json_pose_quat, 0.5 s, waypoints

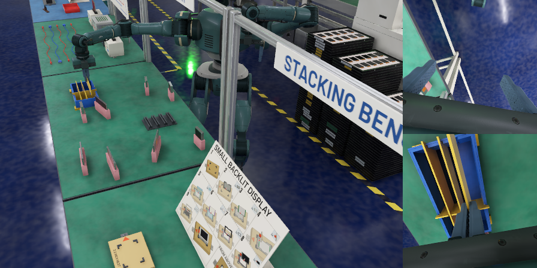R 283 -693 109, -1 0 -100, -49 87 1, 2. L 395 132 312, 0 0 -100, 0 100 0, 110. Base. Camera 2016 112 960, -83 -9 -55, -12 99 0
{"right": {"position": [0.283, -0.693, 0.109], "rotation": [0.005, 0.256, -0.967, -0.003], "gripper": 0.002}, "left": {"position": [0.395, 0.132, 0.312], "rotation": [0.000, -0.001, 1.000, 0.000], "gripper": 0.110}, "base": [0.000, 0.000, 0.000]}

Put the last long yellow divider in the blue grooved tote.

{"right": {"position": [0.282, -0.692, 0.105], "rotation": [0.004, 0.256, -0.967, -0.002], "gripper": 0.000}, "left": {"position": [0.395, 0.133, 0.312]}}
